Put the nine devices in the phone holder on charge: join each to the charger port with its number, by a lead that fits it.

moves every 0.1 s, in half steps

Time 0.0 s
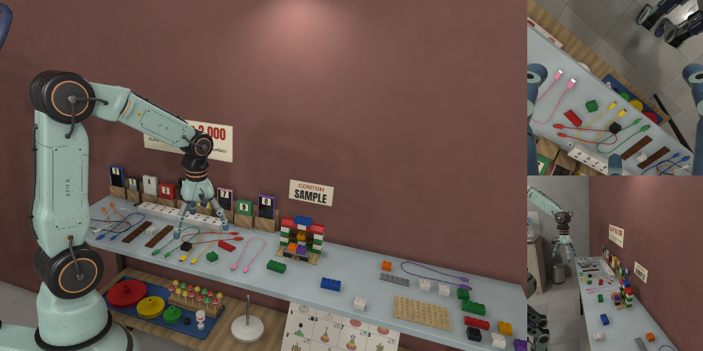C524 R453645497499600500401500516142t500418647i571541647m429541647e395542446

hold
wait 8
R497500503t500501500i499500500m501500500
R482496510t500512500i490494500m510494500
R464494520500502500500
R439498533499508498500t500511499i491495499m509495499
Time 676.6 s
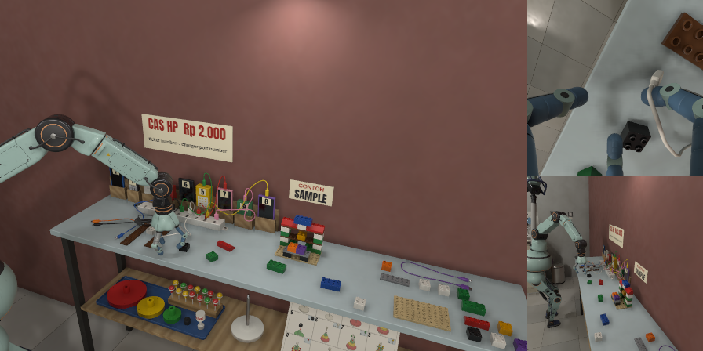C524 R416700545500600501537499593061t500461641i533519641m466519641e345587528

R506508515
hold
hold
hold
hold
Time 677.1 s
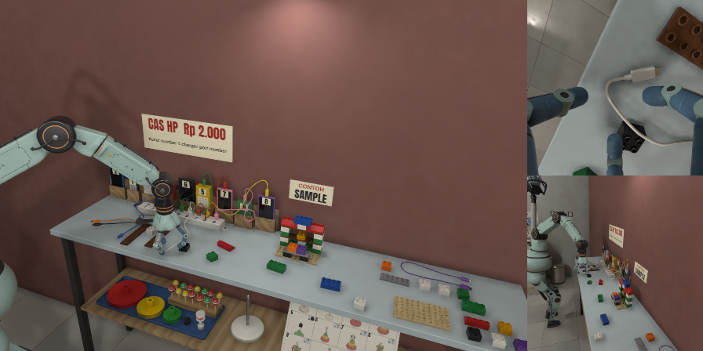C524 R416700546500600501537499593062t500461641i534519641m466519641e346589529

hold
R500498498t500492505i506504505m494504505
R503498496t500481505i516510505m483510505
Rt500477504i522513505m478513505
R503500496t500481501
R503498496
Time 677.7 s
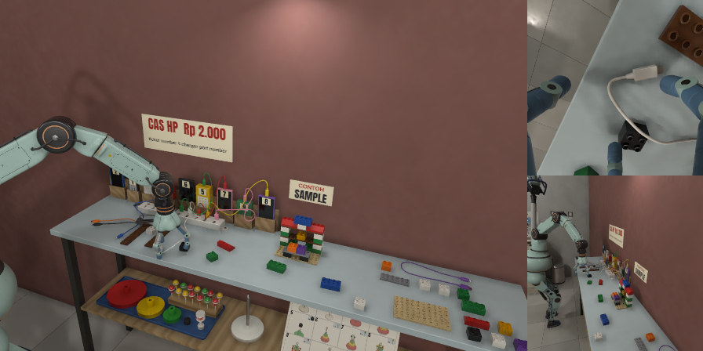C524 R417700546500600501537499593107t500439647i554531647m446531647e346589528

R503498496
R503498496
R503500496
R503500496
R503498496
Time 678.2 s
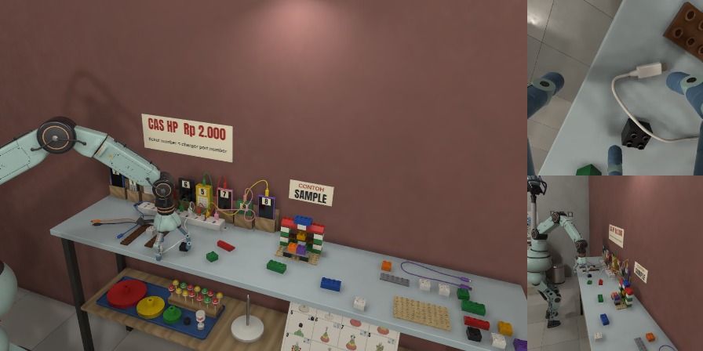C524 R418700545500600501537499593115t500435646i557533647m443532647e346589528

hold
R502498498
R503500496
R503500496
R503498496
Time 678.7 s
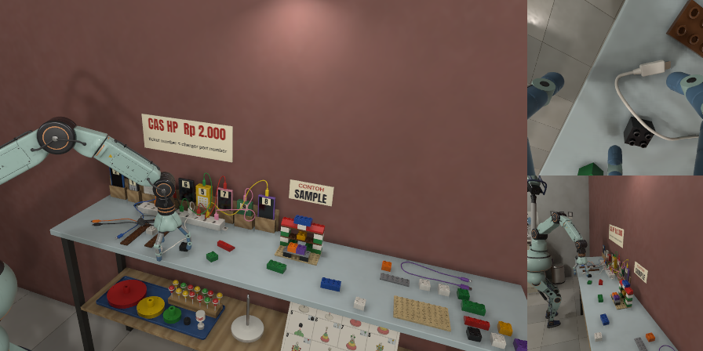C524 R418699544500600501537499593115t500435646i557533647m443533647e347589528

R503498496
R503498496
R503500496
R502500498
hold
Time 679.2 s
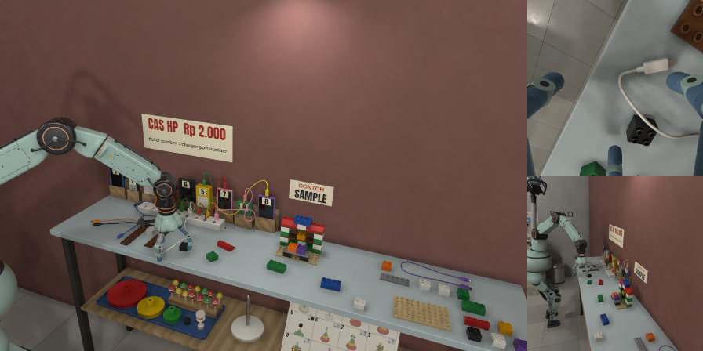C524 R419699543500600501537499593115t500435646i557533647m443533647e347589527

hold
R498482502500514500500t500509500i495497500m504498499
R495466503500532500500t500515500i490494500m509495499
R491464505500552500500i490494500m509495500
R489472506500568502500t500507500i490494500m511494500
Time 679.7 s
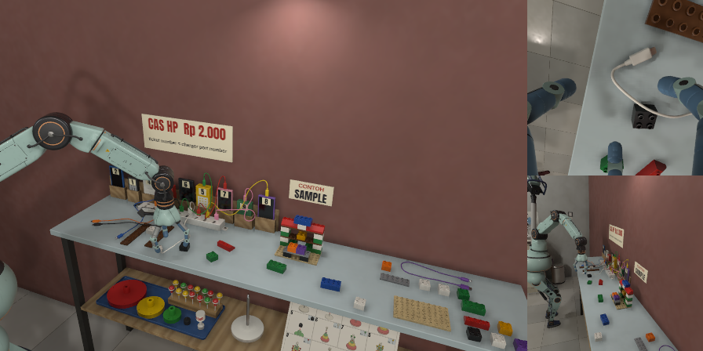C524 R418693544501600501562499579093t500448646i548528647m451528647e345585527

R488478508500572502500i490494500m511494500
R488482508500574500500t500501500i490494498m510494499
R484486509502574500500t500504500i490494494m510494494
R484490513502576500500t500507500i490494490m510494490
R484494513500574500500t500512494i489494488m511494488
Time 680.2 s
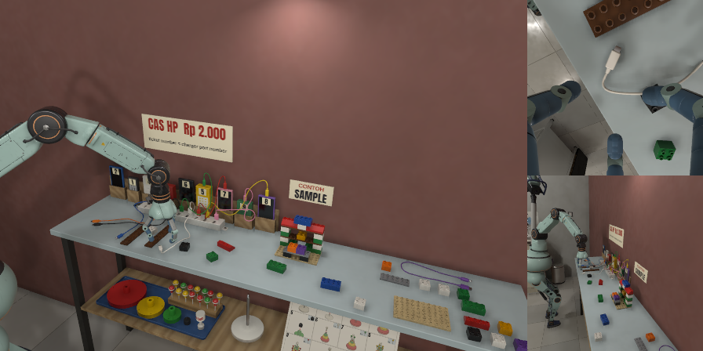C524 R414689547501600501598499520064t500454646i532518640m468519640e341581528

R484498513500574502500t500512491i490494491m510494491
R486502514502574502500t500512488i490495495m510494495
R486504512502574500500t500511491i491495498m509495498
R486508512500574500500t500508494i495497499m505497499
R487510514500574500500t500506498i496497500m505497500
